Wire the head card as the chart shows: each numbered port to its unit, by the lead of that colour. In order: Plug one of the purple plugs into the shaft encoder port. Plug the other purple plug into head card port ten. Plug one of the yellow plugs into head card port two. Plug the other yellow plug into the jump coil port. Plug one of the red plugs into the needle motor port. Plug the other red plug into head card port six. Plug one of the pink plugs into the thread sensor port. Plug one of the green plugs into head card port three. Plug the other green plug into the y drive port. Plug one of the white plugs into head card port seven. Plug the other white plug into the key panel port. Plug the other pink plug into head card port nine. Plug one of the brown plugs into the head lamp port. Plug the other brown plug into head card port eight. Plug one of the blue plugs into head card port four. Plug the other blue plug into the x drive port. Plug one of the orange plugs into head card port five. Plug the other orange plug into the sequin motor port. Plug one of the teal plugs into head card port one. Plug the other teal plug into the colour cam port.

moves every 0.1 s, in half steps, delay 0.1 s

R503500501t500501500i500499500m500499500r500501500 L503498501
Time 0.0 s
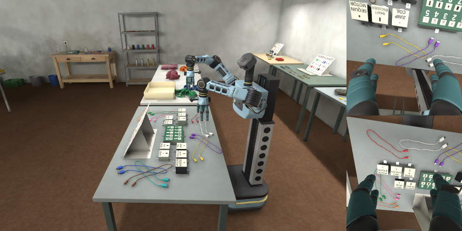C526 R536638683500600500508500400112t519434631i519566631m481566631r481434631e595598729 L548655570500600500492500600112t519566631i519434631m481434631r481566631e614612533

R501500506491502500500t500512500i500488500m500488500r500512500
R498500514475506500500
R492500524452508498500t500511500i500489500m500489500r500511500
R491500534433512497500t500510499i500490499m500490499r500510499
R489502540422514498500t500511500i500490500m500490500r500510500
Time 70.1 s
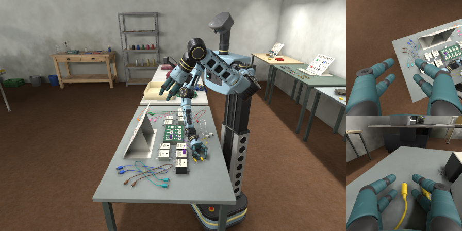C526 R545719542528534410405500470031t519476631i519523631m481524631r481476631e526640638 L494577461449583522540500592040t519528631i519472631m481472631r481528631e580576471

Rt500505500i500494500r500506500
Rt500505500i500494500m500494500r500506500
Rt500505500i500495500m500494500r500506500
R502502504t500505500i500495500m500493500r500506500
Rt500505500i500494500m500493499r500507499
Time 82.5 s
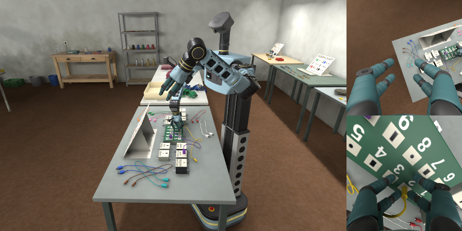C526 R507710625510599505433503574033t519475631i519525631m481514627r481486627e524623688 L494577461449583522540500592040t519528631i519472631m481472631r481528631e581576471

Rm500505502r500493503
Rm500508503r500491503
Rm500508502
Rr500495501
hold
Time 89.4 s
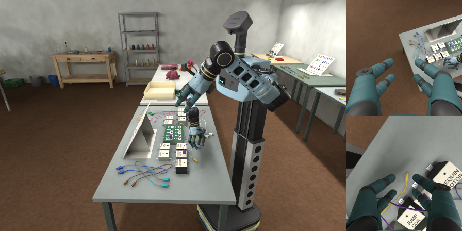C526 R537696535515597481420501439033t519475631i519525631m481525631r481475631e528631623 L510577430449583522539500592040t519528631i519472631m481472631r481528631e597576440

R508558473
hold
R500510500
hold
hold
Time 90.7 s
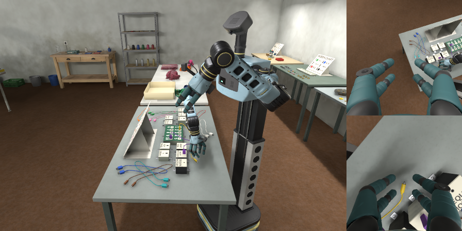C526 R538706530516597481424500435033t519475631i519525631m481525631r481475631e531634616 L510577430449583522539500592040t519528631i519472631m481472631r481528631e597576440

R502540512499474498500
R502560512499474498500
R503566510e509504477
R503558505e509506479
R502544504
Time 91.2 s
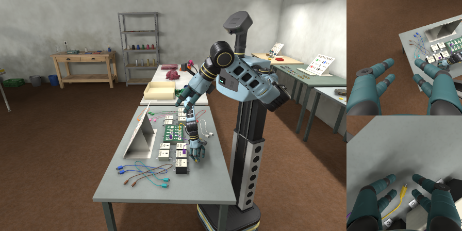C526 R539715532520596483433501426032t519476631i519524631m481524631r481476631e532635613 L510577430449583522539500592040t519528631i519472631m481472631r481528631e597576440

R501528502
R501518502
hold
Rt500506500i500495500m500496500r500505500
hold
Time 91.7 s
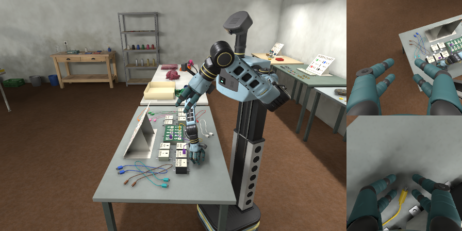C526 R539721532520596483433500425031t519476631i519524631m481524631r481476631e533635611 L510577430449583522539500592040t519528631i519472631m481472631r481528631e597576440

Rt500506500i500495500m500496500r500505500
Rt500506500i500495500m500496500r500505500
Rt500506500i500495500m500496500r500505500
Rt500506500i500495500m500496500r500505500
Rt500506500i500495500m500496500r500505500
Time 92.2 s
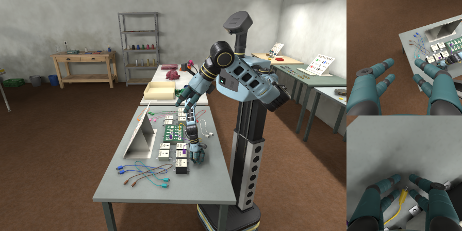C526 R539721532520596483433500425014t519486631i519516631m481518631r481482631e533635611 L510577430449583522539500592040t519528631i519472631m481472631r481528631e597576440

Rt500506500i500495500m500496500r500505500
Rt500506500i500495500m500496500r500505500
Rt500505500i500495500m500496500r500505500
Ri500495500m500501500r500501500
Ri500495500m500501500r500500499
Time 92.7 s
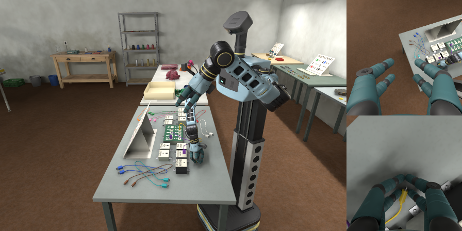C526 R539720532520597483433500425000t519494631i519510631m481515631r481486632e533635611 L510577430449583522539500592040t519528631i519472631m481472631r481528631e597576440

Ri500495500
Rt500500499i500497500m500499500r500501500
Rt500498499i500500499m500496500r500503500
R502496504t500497499i500502499m500495500r500504500
R502490504t500497500m500494500r500505500
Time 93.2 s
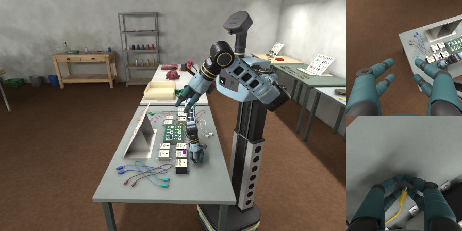C526 R539720532520597483433500425000t519493631i519508632m481515631r481486631e533635611 L510577430449583522539500592040t519528631i519472631m481472631r481528631e597576440

R501470502t500498500m500494500
R501448502m500494499r500506499
R503418505500498500500m500493498
R507402517500494500500m500493498r500507498
R521414545500480500500m500492497r500508497
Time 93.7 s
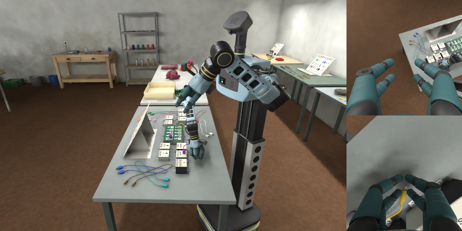C526 R539711532520597483434500425003t519490631i519509631m481513633r481487633e531634614 L510577430449583522539500592040t519528631i519472631m481472631r481528631e597576440

R538440577500464500500m500492497
R554468603500452500500m500491497r500509497
R561486617501444497500e488474581
R562496623501442497500m500490496r500510496e492472579
R562500623501442497500e494470575
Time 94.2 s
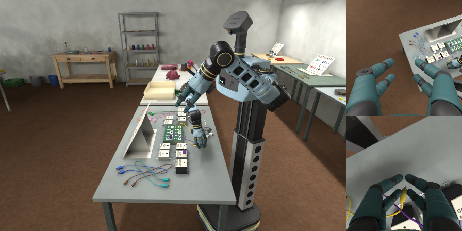C526 R547701549523597488456499410003t519490631i519509631m481513632r481487632e528630628 L510577430449583522540500592040t519528631i519472631m481472631r481528631e597576440

R560500624502442499500m500489496r500511496
R560500624502442499500m500489495r500511495
R560500624502442499500m500488495r500512495
R560502624502442499500
R559510621502444499500m500488495r500513495
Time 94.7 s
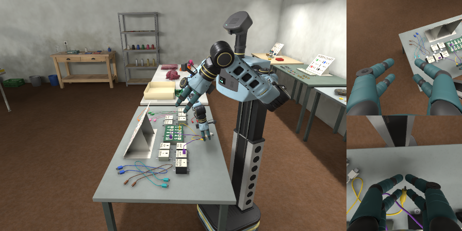C526 R559701574526597498495499400003t519490631i519509631m481512632r481488632e528624644 L510577430449583522539500592040t519528631i519472631m481472631r481528631e597576440

R555522614502448499500m500487494r500513494
R542554584502460499500
R527584551m500486494r500514494
R512594523502488499500r500514494
R505582509500496500500m500485493r500515493
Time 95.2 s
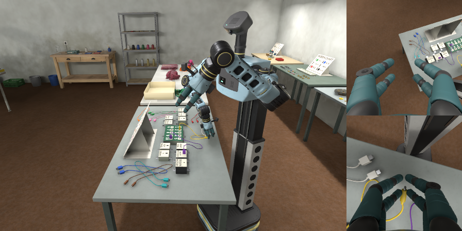C526 R567711592525597506524500403003t519490631i519509631m481512632r481488632e531621652 L510577430449583522539500592040t519528631i519472631m481472631r481528631e597576440

R502556504
R503532501
R501514502m500484493r500516493
Rm500484492
R501502502m500483492
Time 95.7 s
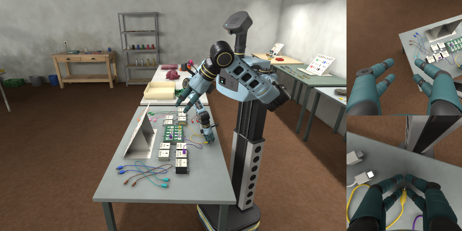C526 R568720592525597506525500403003t519490631i519509631m481512632r481488632e533625649 L510577430449583522539500592040t519528631i519472631m481472631r481528631e597576440

Rr500517493
Rr500517492
Rm500482492r500518492
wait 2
Rt500488500i500512500m500494494r500506494
Rt500485500i500516500m500499494r500500495
Rm500502495r500498495
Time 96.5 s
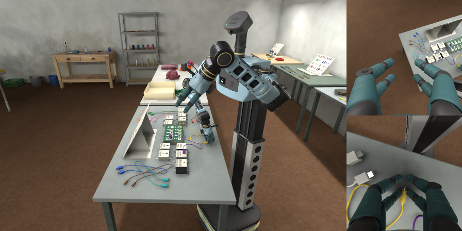C526 R568720592525597506525500403013t519485631i519514631m481513631r481488631e533625649 L510577430449583522539500592040t519528631i519472631m481472631r481528631e597576440

Rt500493500m500503497r500496497
Rm500505499r500495499
Rm500508502r500492502
Rm500509504r500492504
Rr500493504
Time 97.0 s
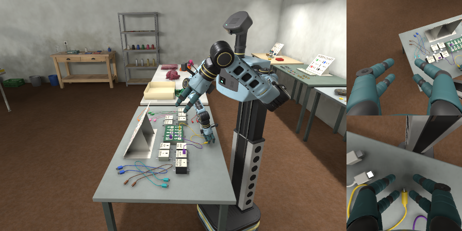C526 R568721592525597506525500403034t519475631i519525631m481519628r481481628e533625649 L510577430449583522539500592040t519528631i519472631m481472631r481528631e597576440

hold
Rm500502501
Rr500499500
hold
R501498502
R503486501m500501500
R503468501
R503442501e485476515
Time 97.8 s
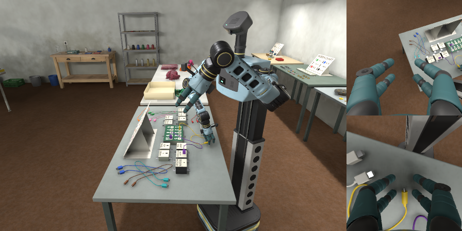C526 R568720592525597506525500403034t519475631i519525631m481524631r481475631e533625649 L510577430449583522539500592040t519528631i519472631m481472631r481528631e597576440

R501424502
R501436502
hold
hold
hold
